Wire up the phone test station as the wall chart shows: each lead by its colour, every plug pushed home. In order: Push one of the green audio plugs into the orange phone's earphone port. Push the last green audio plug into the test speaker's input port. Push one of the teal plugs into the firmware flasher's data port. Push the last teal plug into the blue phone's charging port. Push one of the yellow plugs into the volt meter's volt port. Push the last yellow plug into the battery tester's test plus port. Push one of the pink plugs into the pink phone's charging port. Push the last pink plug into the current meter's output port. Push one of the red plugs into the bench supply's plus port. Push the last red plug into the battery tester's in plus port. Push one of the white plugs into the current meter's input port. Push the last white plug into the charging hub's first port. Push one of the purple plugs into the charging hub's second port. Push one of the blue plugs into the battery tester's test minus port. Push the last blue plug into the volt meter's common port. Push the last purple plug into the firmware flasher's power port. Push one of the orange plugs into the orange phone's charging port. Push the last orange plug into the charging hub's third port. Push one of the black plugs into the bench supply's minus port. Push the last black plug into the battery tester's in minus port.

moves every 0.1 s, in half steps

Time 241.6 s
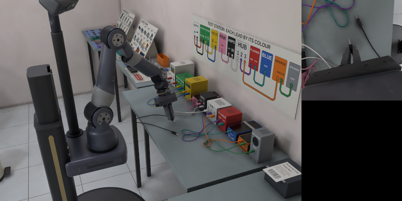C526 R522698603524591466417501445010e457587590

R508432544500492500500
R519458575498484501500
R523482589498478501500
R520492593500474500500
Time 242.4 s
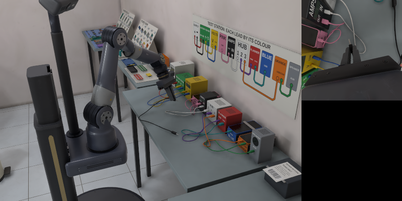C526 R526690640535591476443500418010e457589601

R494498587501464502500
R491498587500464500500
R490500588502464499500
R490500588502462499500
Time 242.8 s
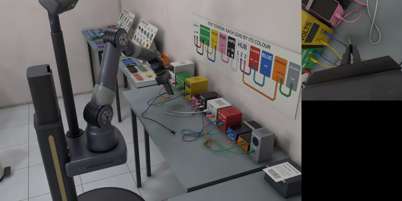C526 R525690659540591486467500406010e458592608

R489498586500462500500
R486498585500464500500
R487500587503464501500
R487498587503466501500
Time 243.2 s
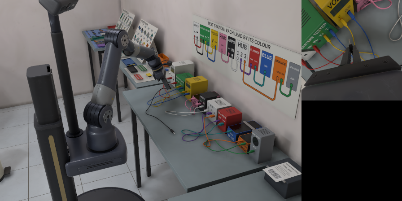C526 R522690679542591498494500400010e458595615

R485498588500466500500
R483498589500466500500
R483498589502468499500
R486498593502470499500
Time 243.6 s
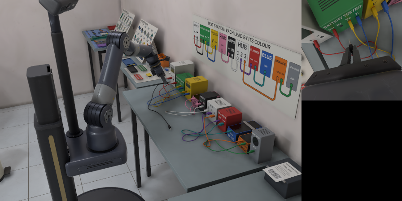C526 R518690699541591508518500402010e458601624

R489500595500472500500
R493506593501474502500
R511518577503482501500
R529530557
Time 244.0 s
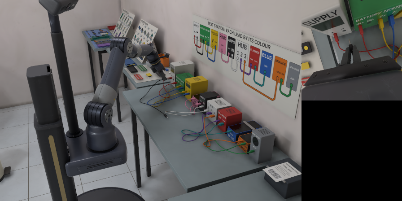C526 R519693717539591514534500406010e461610635

R533528532502498499500
R523518512
R511506503
hold
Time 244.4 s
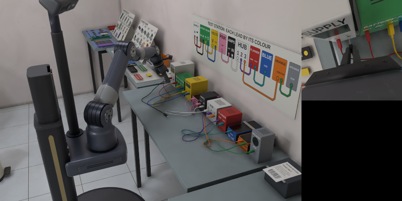C526 R523697721539591515534501406010e464617639

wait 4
R500496496
hold
hold
hold
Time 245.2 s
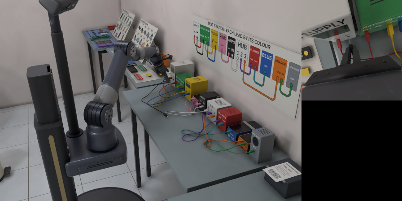C526 R523696720539591515534501406010e464616639

R503498501
R508498502
R514498503
R516498504501500497500
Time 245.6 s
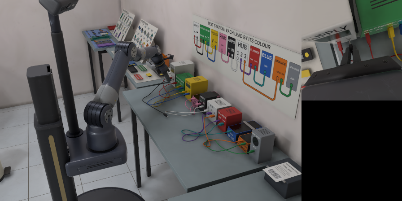C526 R525697721539591515534501406010e465618640

R516498504
R517498506
R526498508503500493500
R527498510505500490500
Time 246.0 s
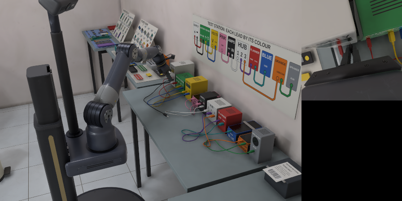C526 R528697722541590515533500406010e467620641

R524496509502500499500
R517494506499498510500
R517496506502498503500
R516498507505498492500
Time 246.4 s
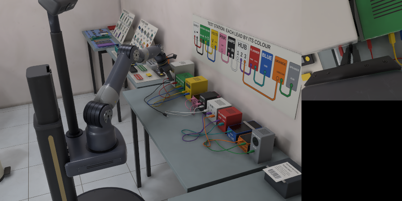C526 R529696722537592513534500406010e468623642

R516498507505498490500
hold
hold
R505498501
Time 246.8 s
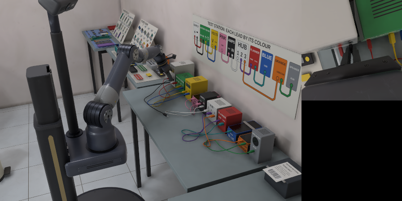C526 R529697722539591514534500406010e468622642

R496498498
hold
R496496498
hold
hold
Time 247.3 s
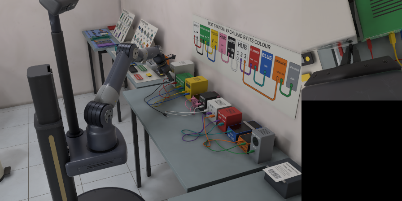C526 R529697722541590515534501406010e467620641

R496496498500500500510
R496496498500500500507
hold
hold
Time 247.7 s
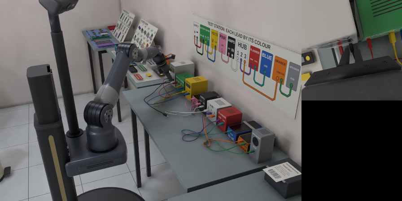C526 R528696722541590515534500406017e467620641

R498490497
R495474496
R490454483500502500500
R485436460500506500500
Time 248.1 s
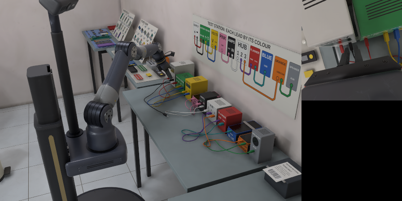C526 R527690720541590515533500406017e466617639

R483442433500514500500
R483470410500526500500
R486492399500536500500
R488498398500542500500
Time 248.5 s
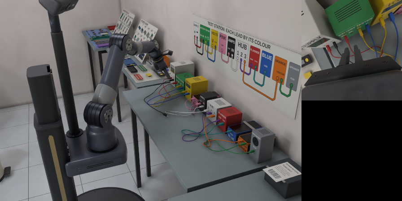C526 R524684701543590506512501401017e461604628

R486498399500546500500
R486498403500546500500
R486498403499548503500
R488500407499548503500
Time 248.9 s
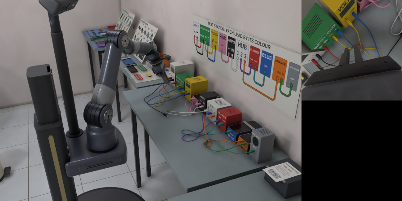C526 R521684680542591491477501403017e457597618

R488500407498548501503
R487500405500548500500
R487498408500548500500
R487498405500548500500
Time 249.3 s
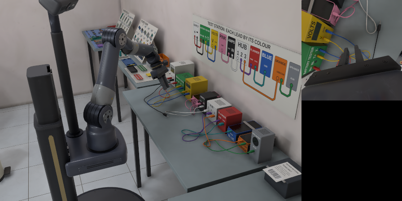C526 R518684660536591477444501417020e456593611

R487500405501544502500
R487500401501544502500
R487500401500542500500
R485504397498538501500
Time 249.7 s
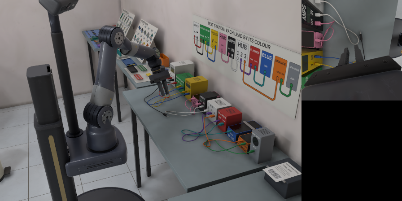C526 R516684639526591468421501439020e454589602

R485522409498530501500
R489548434500518500500
R495556464500508500503
R500544484
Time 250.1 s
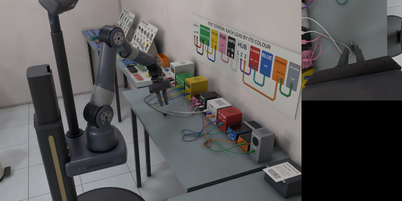C526 R514694627522591465414501449023e455588598

R501524497
R499510498
hold
hold
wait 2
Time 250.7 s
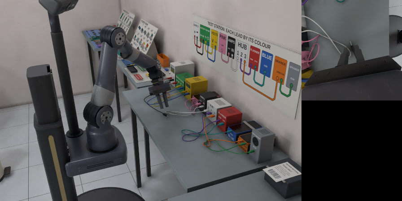C526 R514696627522591464414501449023e456589599

hold
R500510500500496500500
R501520502500492500500
R501530502501488502500
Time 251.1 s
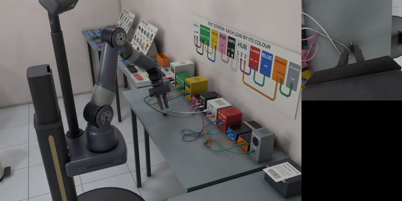C526 R514699627523591465416501446023e457589600

R501534502501488502500
R500532500500492500500
R500528500
R499520498
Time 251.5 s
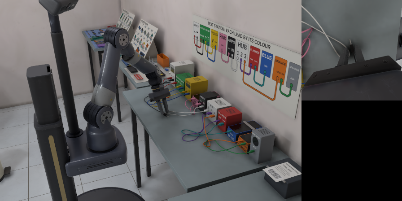C526 R514706627524591466419500442023e459591603

R499512498
R499506498
hold
hold
R499502498500500500477
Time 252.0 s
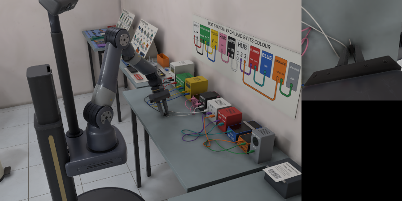C526 R514707627525591466419501442023e460591604

hold
R499502498
hold
hold
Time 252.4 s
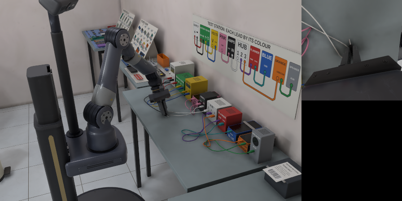C526 R514707627525591467419501442010e460591604

hold
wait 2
R499486498
R497468499
R499440505
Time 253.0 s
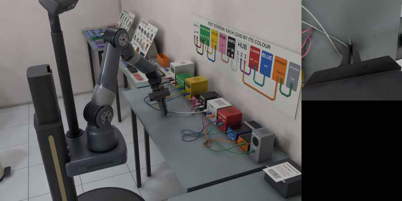C526 R514704628525591466419501442010e458590603

R499422517500498500500
R502434543500488500500
R508460568500476500500
R510484578500466500500
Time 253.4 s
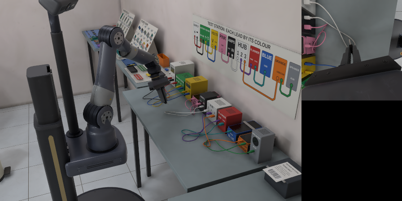C526 R515690637528591469425501434010e454588601

R510494578500460500500
R509498574500458500500
R511498573500454500500
R509498569502454499500
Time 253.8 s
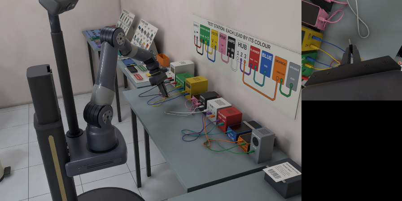C526 R517690654536591479449500414010e455591607

R508498568502454499500
R508498568500454500500
R510496567500454500500
R508498568500454500500
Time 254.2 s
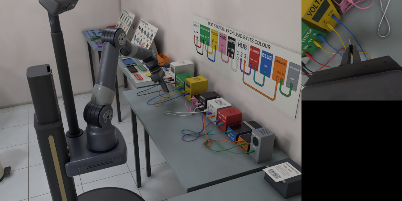C526 R519690669541591492482500402010e455593611

R509496569502454499500
R510498571503454501500
R511498573501456502500
R513500576500460500500
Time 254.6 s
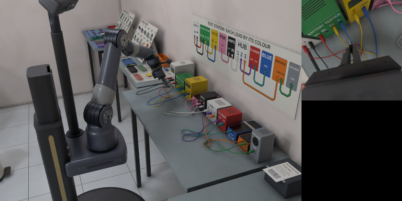C526 R521689685541591507516500401010e458596616

R518504578502464499500
R532518565502476499500
R540528548500488500500
R535526528
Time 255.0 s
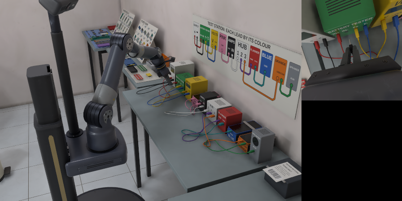C526 R527693699539591514534500406010e463604625

R523516512
R511508503
hold
hold
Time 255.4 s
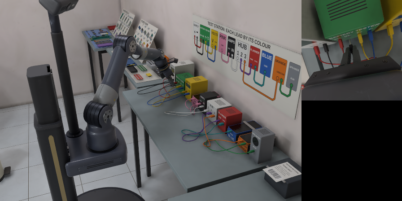C526 R530696701539591514534500406010e466606627

R503496498502500499500
R507496500
R513498502
R515498502
